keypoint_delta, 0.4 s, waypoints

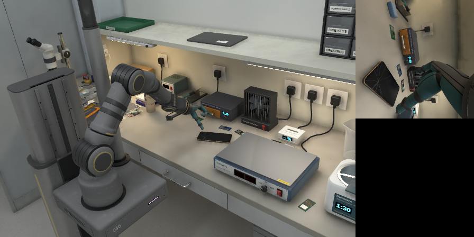R 61 713 1283, 58 81 -12, 45 -19 87, 61, tips 13 -11 103, 13 89 104, 5 37 63. Camera 810, -4 47 88, 100 9 0

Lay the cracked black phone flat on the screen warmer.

R502539523527468475504499478t500500500i501500500m500500500
